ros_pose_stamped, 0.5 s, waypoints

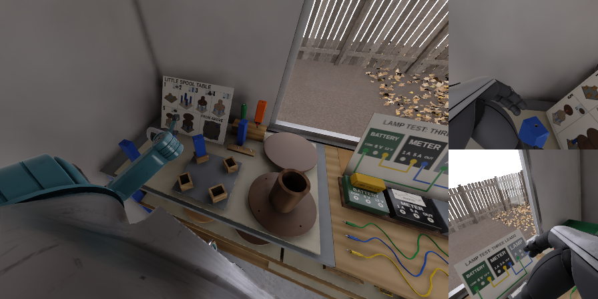R 458 -423 454, 58 57 -57, 70 -71 0, 96, tips 15 -12 123, 21 106 124, 4 106 125. L 386 514 202, 75 34 -57, 41 -91 0, 64, tips 15 -7 124, 21 -86 126, 5 -86 125. Base. Head 33 48. Camera 113 43 626, 56 37 -74, 55 -84 0
right_pose: {position: {x: 0.4584, y: -0.4233, z: 0.4543}, orientation: {x: -0.821, y: -0.337, z: -0.427, w: 0.175}}
right_gripper: {position: 0.0960}
right_thumb: {thumb_x: 0.0151, thumb_y: -0.0120, thumb_z: 0.1231}
right_index: {index_x: 0.0212, index_y: 0.1057, index_z: 0.1242}
right_middle: {middle_x: 0.0040, middle_y: 0.1063, middle_z: 0.1253}
left_pose: {position: {x: 0.3856, y: 0.5135, z: 0.2020}, orientation: {x: -0.866, y: -0.189, z: -0.453, w: 0.097}}
left_gripper: {position: 0.0642}
left_thumb: {thumb_x: 0.0146, thumb_y: -0.0071, thumb_z: 0.1244}
left_index: {index_x: 0.0207, index_y: -0.0864, index_z: 0.1255}
left_middle: {middle_x: 0.0045, middle_y: -0.0863, middle_z: 0.1253}
base: {forward: 0.0000, left: 0.0000, turn_left: 0.000}
head: {pan: 0.579, tilt: 0.840}

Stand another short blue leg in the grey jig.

right_pose: {position: {x: 0.4586, y: -0.4233, z: 0.4540}, orientation: {x: -0.820, y: -0.337, z: -0.427, w: 0.175}}
right_thumb: {thumb_x: 0.0150, thumb_y: -0.0120, thumb_z: 0.1231}
right_index: {index_x: 0.0212, index_y: 0.1056, index_z: 0.1243}
left_pose: {position: {x: 0.3800, y: 0.5307, z: 0.1845}, orientation: {x: -0.842, y: -0.278, z: -0.441, w: 0.143}}
left_gripper: {position: 0.0645}
left_thumb: {thumb_x: 0.0147, thumb_y: -0.0069, thumb_z: 0.1244}
left_index: {index_x: 0.0207, index_y: -0.0865, index_z: 0.1255}
left_middle: {middle_x: 0.0046, middle_y: -0.0865, middle_z: 0.1253}
base: {forward: -0.0001, left: 0.0000, turn_left: 0.000}
head: {pan: 0.577, tilt: 0.840}
